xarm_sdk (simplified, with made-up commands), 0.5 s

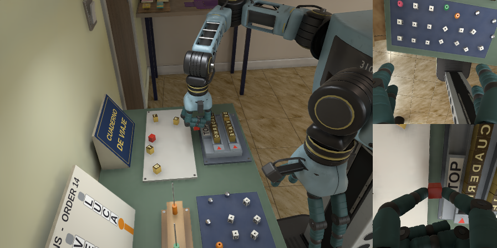R 441 -192 949, 1 -1 -100, -100 7 -1, 15, tips 18 -15 131, 19 16 132, -19 -19 81, -19 12 105. L 360 241 1091, 0 0 -100, 0 -100 0, 112, tips 19 66 131, 19 -66 131, -19 -66 131, -19 66 131. Base. Camera 607 480 1504, -15 -77 -62, -98 21 -3
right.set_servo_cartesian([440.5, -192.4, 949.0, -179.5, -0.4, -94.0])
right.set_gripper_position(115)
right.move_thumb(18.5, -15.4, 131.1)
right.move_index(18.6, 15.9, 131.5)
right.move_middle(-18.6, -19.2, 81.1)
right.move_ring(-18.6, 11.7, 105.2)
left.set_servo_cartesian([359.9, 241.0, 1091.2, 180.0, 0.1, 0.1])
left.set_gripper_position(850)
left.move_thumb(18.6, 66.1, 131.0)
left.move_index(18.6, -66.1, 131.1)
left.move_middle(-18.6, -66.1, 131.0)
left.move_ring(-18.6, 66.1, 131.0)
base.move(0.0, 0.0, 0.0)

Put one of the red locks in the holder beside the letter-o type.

right.set_servo_cartesian([386.8, -129.7, 946.4, -180.1, -0.2, -98.2])
right.set_gripper_position(1)
right.move_thumb(18.5, -11.5, 130.0)
right.move_index(18.6, 7.2, 128.6)
right.move_middle(-18.6, -21.6, 84.7)
right.move_ring(-18.6, 19.7, 95.3)
left.set_servo_cartesian([360.2, 241.5, 1091.0, 180.0, 0.1, 0.1])
